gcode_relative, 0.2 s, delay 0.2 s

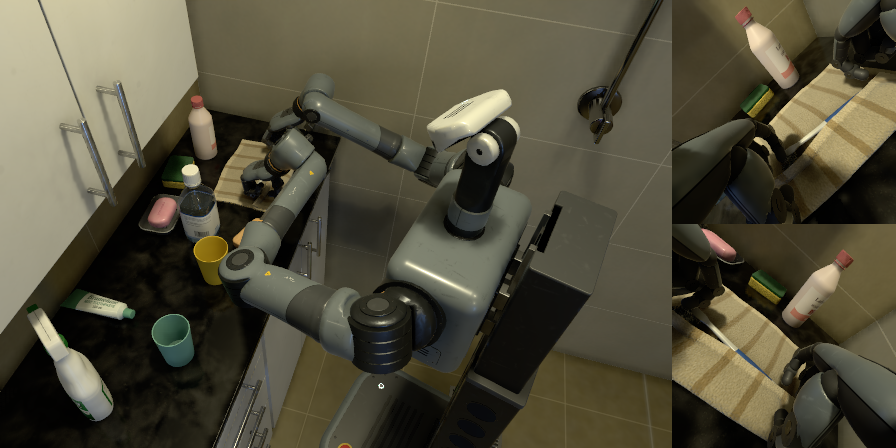R 626 -315 881, -6 -3 -100, 96 29 -7, 17, tips 17 23 108, 26 69 109, 6 44 75, -13 40 67. L 575 -138 881, -7 1 -100, -99 -15 7, 17, tips 17 -24 107, 26 -70 109, 6 -44 75, -13 -40 67. Base. Camera -31 628 1893, 30 -58 -76, -86 -50 5

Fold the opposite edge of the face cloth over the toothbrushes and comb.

T1 G91 G1 X11.3 Y3.5 Z0.7 A1.2 B-2.4 C0.0 S16.5
T2 G91 G1 X12.0 Y3.1 Z0.9 A0.1 B-3.1 C0.0 S17.0
